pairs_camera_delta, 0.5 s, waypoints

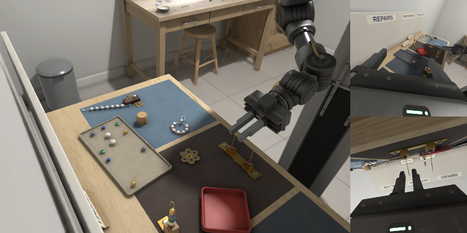R 153 40 644, -80 56 -22, 56 56 -61, 19. L 346 225 212, -89 -12 44, 43 -52 74, 110. Base. Camera 507, 4 -76 -65

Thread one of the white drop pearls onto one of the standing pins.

R: position x=-27 y=-22 z=-20 rotation rx=+15.1 ry=-8.1 rz=+1.8 | L: position x=+0 y=+0 z=+0 | base forward=+0 left=+0 turn_left=+0.0
